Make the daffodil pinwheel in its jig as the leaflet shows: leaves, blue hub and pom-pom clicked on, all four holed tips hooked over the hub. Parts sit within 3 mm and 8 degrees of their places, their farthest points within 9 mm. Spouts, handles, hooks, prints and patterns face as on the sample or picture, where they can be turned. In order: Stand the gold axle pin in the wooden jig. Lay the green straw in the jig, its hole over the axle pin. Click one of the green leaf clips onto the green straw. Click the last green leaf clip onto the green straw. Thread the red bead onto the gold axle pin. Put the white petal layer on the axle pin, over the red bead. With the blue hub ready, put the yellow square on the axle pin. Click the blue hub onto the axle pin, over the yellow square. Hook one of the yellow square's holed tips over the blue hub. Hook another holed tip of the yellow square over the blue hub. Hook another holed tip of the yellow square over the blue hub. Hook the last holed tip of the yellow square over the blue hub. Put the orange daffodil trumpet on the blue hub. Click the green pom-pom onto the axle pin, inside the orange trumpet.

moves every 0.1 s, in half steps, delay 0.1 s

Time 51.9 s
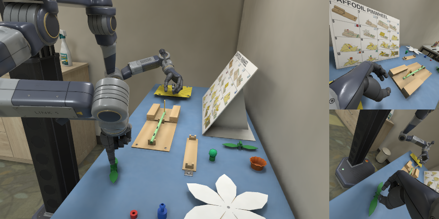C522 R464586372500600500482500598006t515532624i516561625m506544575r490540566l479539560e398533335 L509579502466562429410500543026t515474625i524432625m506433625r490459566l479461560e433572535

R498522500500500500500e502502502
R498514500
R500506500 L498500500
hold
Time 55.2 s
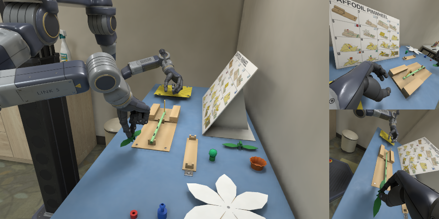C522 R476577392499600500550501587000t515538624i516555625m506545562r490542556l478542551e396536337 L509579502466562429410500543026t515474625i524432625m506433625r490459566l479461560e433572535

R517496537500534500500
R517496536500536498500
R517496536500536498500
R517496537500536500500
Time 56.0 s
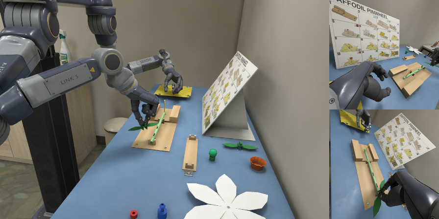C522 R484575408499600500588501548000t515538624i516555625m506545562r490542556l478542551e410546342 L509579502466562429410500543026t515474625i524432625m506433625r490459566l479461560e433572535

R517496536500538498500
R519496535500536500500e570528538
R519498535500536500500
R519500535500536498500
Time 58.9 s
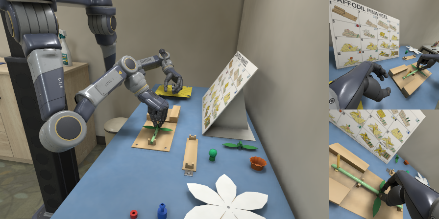C522 R495588428501600500598499478000t516538625i516554625m506545562r490543556l478542551e436564367 L509579502466562429410500543026t515474625i524432625m506433625r490459566l479461560e433572535

R498530498t500509497
R498532498
hold
R498526498
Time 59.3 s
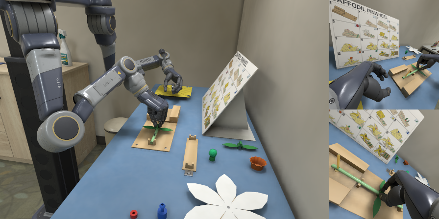C522 R495588428502600500598498478000t515538624i516554625m506545562r490543556l478542551e435564367 L509579502466562429410500543026t515474625i524432625m506433625r490459566l479461560e433572535

R498518498
R498510498e506498499
R498504498e508496499
R498496500
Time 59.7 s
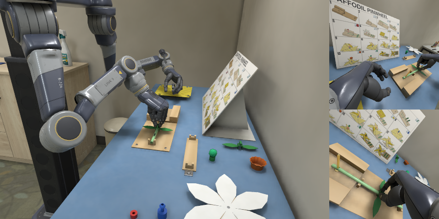C522 R495588428500600500598500478000t515538624i516554625m506545562r490543556l478542551e437564367 L509579502466562429410500543026t515474625i524432625m506433625r490459566l479461560e433572535

R498492500498500500500
hold
R498496498
hold
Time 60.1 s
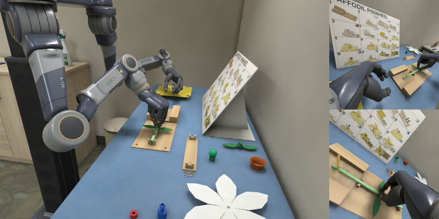C522 R495587428500600499598500478000t515538624i516555625m506545562r490543556l478542551e438564367 L509579502466562429410500543026t515474625i524432625m506433625r490459566l479461560e433572535

hold
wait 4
R498502498502500500500t501506498i501494498
R498504498t500502499i500498499
Rt500499500i500501500
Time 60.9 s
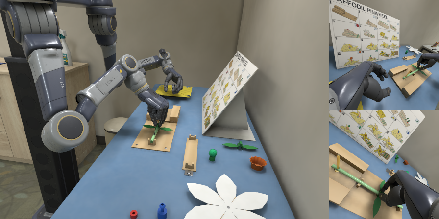C522 R495587428500600500598500478000t515538624i516555625m506545562r490543556l478542551e437564367 L509579502466562429410500543026t515474625i524432625m506433625r490459566l479461560e433572535

Rt500498500i500502500
Rt500497500i500503500
Rt500496500i499504500
Rt500495500i499506500m500499505r500498503l500498504
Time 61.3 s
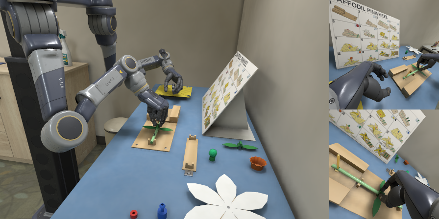C522 R495588428500600500598500478001t515535624i516557625m506545562r490543556l478542551e437564367 L509579502466562429410500543026t515474625i524432625m506433625r490459566l479461560e433572535

R500498500m500499504r500497504l500499503
Rm500499507r500498507l501498506
Rm500500504l501500503
R498498498m500501504r500500504l500500503
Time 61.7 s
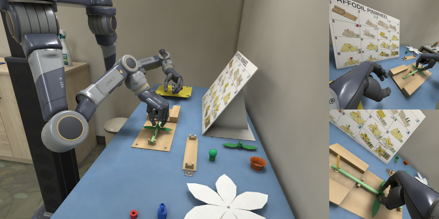C522 R495588428500600500598500478007t515531624i515563625m507544569r490540563l479540556e437564367 L509579502466562429410500543026t515474625i524432625m506433625r490459566l479461560e433572535

R498488498m500500502r500500502l500500502
R500474498t500501500i500499500m500499504r500500502l501499503
R513458493t501505499i501495499m500499503r500500501l501499501
R534452487t500501500i500499500r500500501l500499501
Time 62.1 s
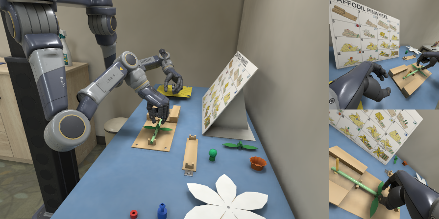C522 R496584428500600500598500478007t515531624i515562625m507543573r490540565l479539559e439563367 L509579502466562429410500543026t515474625i524432625m506433625r490459566l479461560e433572535

R561470478e539474493
R584492468e532472484
R593502462e526474487
R593506462e526474489
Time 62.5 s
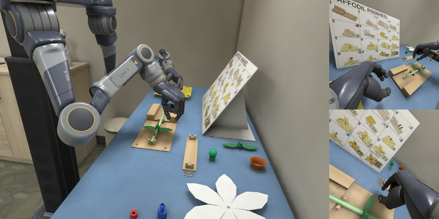C522 R511578422500600500598500478005t515532624i515561625m507543574r490540566l478539559e447558366 L509579502466562429410500543026t515474625i524432625m506433625r490459566l479461560e433572535

R593508464
R595508464500498498500
R595508462
R593508462e537468501
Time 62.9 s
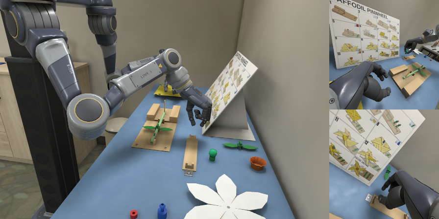C522 R536580413499600500598501479005t515532624i515562625m507544574r490540566l478539559e455551365 L509579502466562429410500543026t515474625i524432625m506433625r490459566l479461560e432572535

R593508464e540464505
R593506464502498498500e541466513
R585506466e540468517
R576506470e537470522
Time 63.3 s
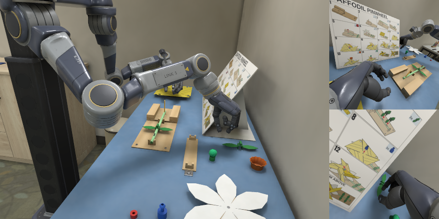C522 R556582405499600501598501480005t515532624i515562625m507544574r490540566l478539559e465543368 L509579502466562429410500543026t515474625i524432625m506433625r490459566l479461560e432572535

R555504478e528476519
R532504486
R513502492
hold
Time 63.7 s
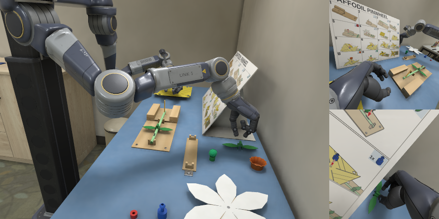C522 R565583402500600501598500480005t515532624i515562625m507544574r490540566l478539559e469539370 L509579502466562429410500543026t515474625i524432625m506433625r490459566l479461560e432572534

R498500498
hold
hold
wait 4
R500508500500498500500
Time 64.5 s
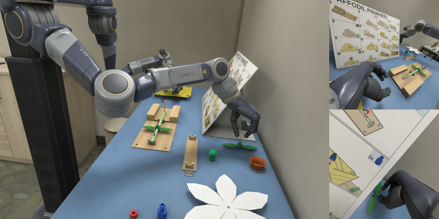C522 R565583402500600500598500480005t515532624i515562625m507544574r490540566l478539559e469539371 L509579502466562429410500543026t515474625i524432625m506433625r490459566l479461560e432572534

R500518502
R500526502498498500500
R500528500
R498522498
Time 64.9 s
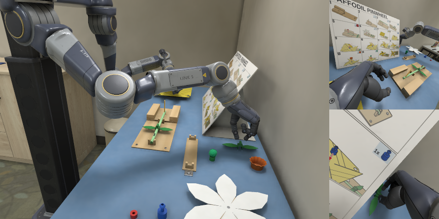C522 R566588402500600499598500481005t515532624i515562625m507544574r490540566l478539559e469541372 L509579502466562429410500543026t515474625i524432625m506433625r490459566l479461560e432572534

R498514498
hold
hold
Rt500503500i500496500
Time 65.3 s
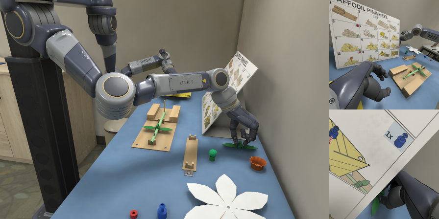C522 R566590402500600499598500481005t515532624i515562625m507544574r490540566l478539559e468541373 L509579502466562429410500543026t515474625i524432625m506433625r490459566l479461560e432572534

Rt500504500i501495500
Rt500504500i501495500
Rt500504500i501495500
Rt500504500i500495500
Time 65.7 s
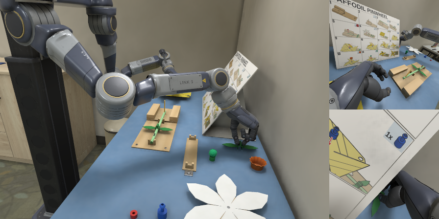C522 R566590402500600499598500481000t515536624i516557626m507544574r490540566l478539559e468541373 L509579502466562429410500543026t515474625i524432625m506433625r490459566l479461560e432572534

Rt500502500i501494500
R498500498t500503499i500496499
Rt500508497i501493497m500500497r500500497l501501498
Rt501508497l501501497
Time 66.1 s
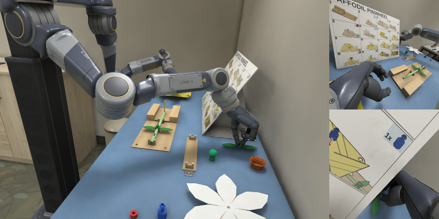C522 R566590402500600499598500481000t515536625i516554626m507544574r490540566l478539559e468541372 L509579502466562429410500543026t515474625i524432625m506433625r490459566l479461560e432572534

Rt501510497i502492497m500500497r500500497
Rt501509498m500500497r500500497l501500498
Rt501508498m500500497r500500497l500500498
Ri501491497m500500497r500500497l500500498
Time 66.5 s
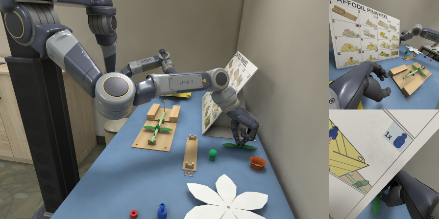C522 R566590402500600499598500481000t515538624i517554626m507544570r490540562l479540556e468541372 L509579502466562429410500543026t515474625i524432625m506433625r490459566l479461560e432572534

R498498500t501509497i501490497m500500497r500500497l500500498
R498490500m500500497l501501498
R498480500m500500497r500501498l500501498
R494460499m500501498r500501498l500501498
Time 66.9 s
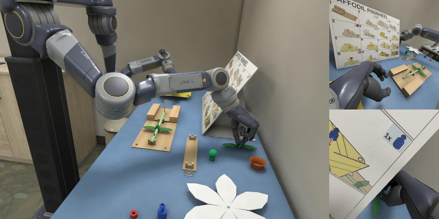C522 R566590402500600499598500481000t515538624i517554626m507544566r490540559l479540553e468541372 L509579502466562429410500543026t515474625i524432625m506433625r490459566l479461560e432572534

R482446501
R450450507e482500471
R421462511m500501499r500501499l500501499e464516462
R405476514e455530466
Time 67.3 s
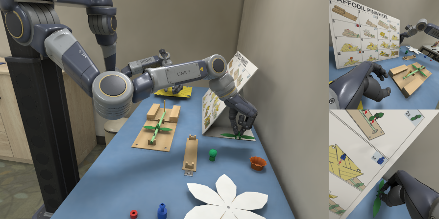C522 R558579404500600499598500481000t515538624i517554626m507545564r490541557l478541552e464542366 L509579502466562429410500543026t515474625i524432625m506433625r490459566l479461560e432572534

R399486515e450534473
R399492515t502509497r499502499e449534479
R399494517e450532483
R397496517e451532487
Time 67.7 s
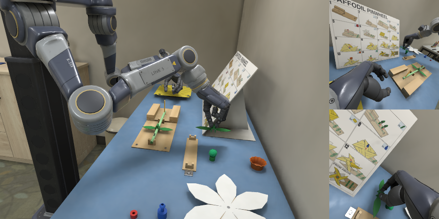C522 R539576406501600499598499481000t515538624i517554626m507545563r490542556l478542551e456548362 L509579502466562429410500543026t515474625i524432625m506433625r490459566l479461560e432572535

R397496517e451532491
R399494517e452530495
R399494515e453528499
R399496515500500502500e451528501
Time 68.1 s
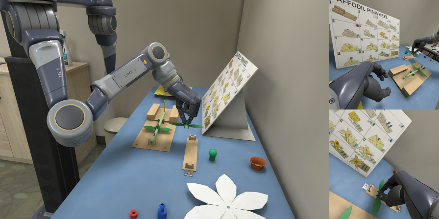C522 R517575410501600500598499481000t515538624i517554626m507545563r490543556l478542551e444555360 L509579502466562429410500543026t515474625i524432625m506433625r490459566l479461560e432572535

R401502516e450526503
R417520513e444524504
R437534510e443522502
R465534507e459514499
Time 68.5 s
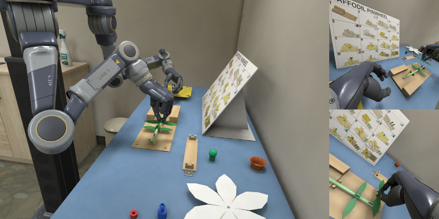C522 R497576413501600500598499481000t515538624i517554626m507545563r490543556l478542551e432561360 L509579502466562429410500543026t515474625i524432625m506433625r490459566l479461560e433572535

R488528502
R498516500
R498506500
hold
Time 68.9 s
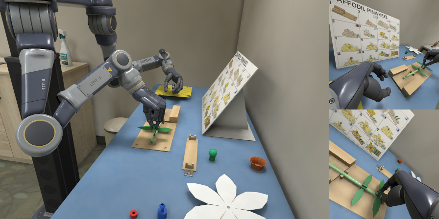C522 R492582414500600500598500481000t515538624i517554626m507545563r490543556l478542551e426563360 L509579502466562429410500543026t515474625i524432625m506433625r490459566l479461560e433572535

hold
hold
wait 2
R500504498500506500500
R502510498500510500500
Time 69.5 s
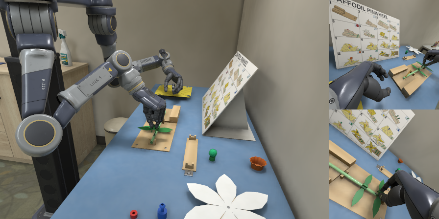C522 R492582414500600500598500481000t515538624i517554626m507545563r490543556l478542551e426563360 L509579502466562429410500543026t515474625i524432625m506433625r490459566l479461560e433572535

R502516500500510500500
R502516500500508500500
R500516498
R498516498
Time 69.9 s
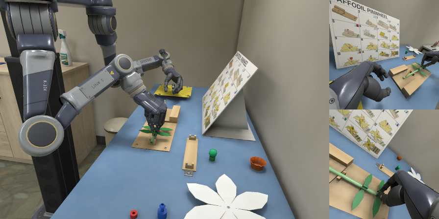C522 R493586414499600500597501474000t515538624i517554626m507545563r490543556l478542551e425564362 L509579502466562429410500543026t515474625i524432625m506433625r490459566l479461560e433572535

R498516500
R498514500
R498516498
R500522498
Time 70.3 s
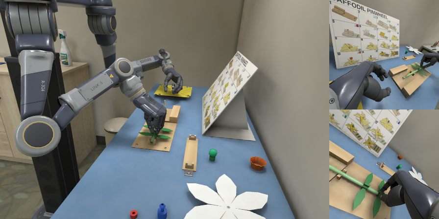C522 R493588414500600500597500474000t515538624i517554626m507545563r490543556l478542551e423564361 L509579502466562429410500543026t515474625i524432625m506433625r490459566l479461560e433572535

R500526498
R500530498
R500532498
R502530498
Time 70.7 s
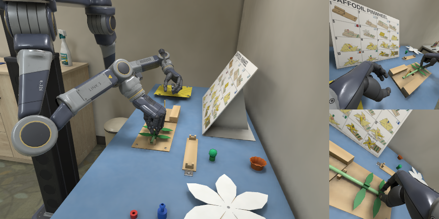C522 R493588414501600500597499474000t515538624i517553626m507545563r490543556l478542551e422564361 L509579502466562429410500543026t515474625i524432625m506433625r490459566l479461560e433572535

R502524498
R500516498
R500508498
R500500498
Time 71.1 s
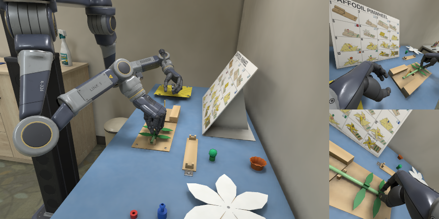C522 R493588414500600500597500474000t515537624i517553626m507545563r490543556l478542551e423564361 L509579502466562429410500543026t515474625i524432625m506433625r490459566l479461560e433572535

R500494500494500501500
R498492500490500500500
R498494500t500510497
hold
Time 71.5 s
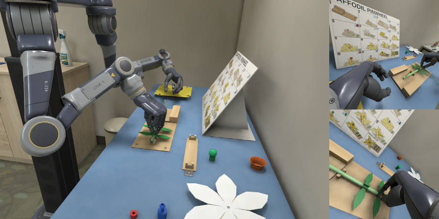C522 R493587414499600496597500474000t515537624i517554626m507545563r490543556l478542551e425565363 L509579502466562429410500543026t515474625i524432625m506433625r490459566l479461560e433572535

R498498498500500500500
hold
hold
hold
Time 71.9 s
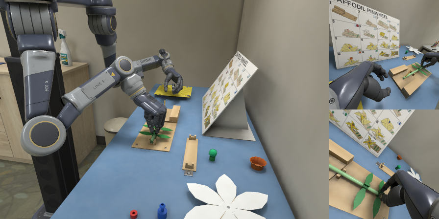C522 R493587414499600496597500474000t515538624i517554626m507545563r490543556l478542551e426565363 L509579502466562429410500543026t515474625i524432625m506433625r490459566l479461560e433572535

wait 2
R500502500502500500500
R500502500504500499500
R498502498506500499500
R498502498506500499500t501508498i501493497
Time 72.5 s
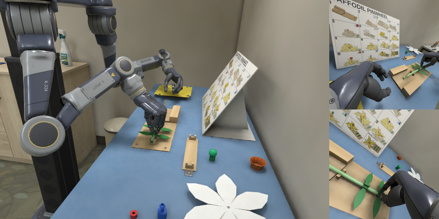C522 R493587414499600498597500474000t515537624i517554626m507545563r490543556l478542551e424565362 L509579502466562429410500543026t515474625i524432625m506433625r490459566l479461560e433572535

Rt500502499i500498499
R500502500t500499500i500501500
R500500500t500498500i500502500
Rt500497500i500503500
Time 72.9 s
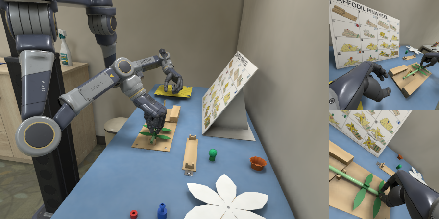C522 R493588414500600500597500474000t515536624i517555626m507545563r490543556l478542551e423565362 L509579502466562429410500543026t515474625i524432625m506433625r490459566l479461560e433572535

Rt500496500i499504500
Rt500493500i499507500m500498503r500498504l500498504
Rt500495500m500499504l500499503
R498498498t500499500i499504500m500500505r500498507l501498506
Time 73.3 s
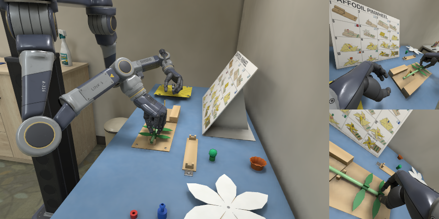C522 R493588414500600500597500474007t515530624i516560626m507544565r490542558l478541553e423565362 L509579502466562429410500543026t515474625i524432625m506433625r490459566l479461560e433572535

Rm500500503r500500504l501500503
Rr500500504l500500503
R498498500m500498504l500500502
R498488500r500500502
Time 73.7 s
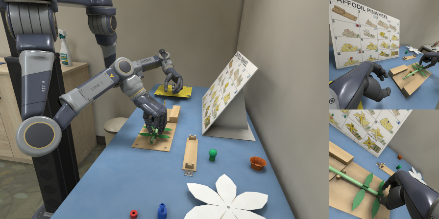C522 R493588414500600500597500474008t515531624i515563626m507544568r490541563l478540557e423565362 L509579502466562429410500543026t515474625i524432625m506433625r490459566l479461560e433572535

R498476498t501497500i500503500m500499504r500500502
R495460487500502500500l501500501
R494452469500506500500t500497500m499501502r500499501
R491470439500512500500e477488476
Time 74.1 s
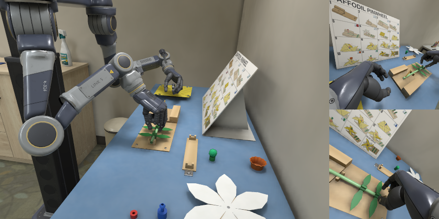C522 R493582413500600500596500473010t515529624i515565626m507542573r490541566l478540559e425565362 L509579502466562429410500543026t515474625i524432625m506433625r490459566l479461560e433572535

R488494413500518500500l500499501e443486468
R486506403500522500500e425488471
R486510403500522498500e425488477
R486510403500520498500e427484481
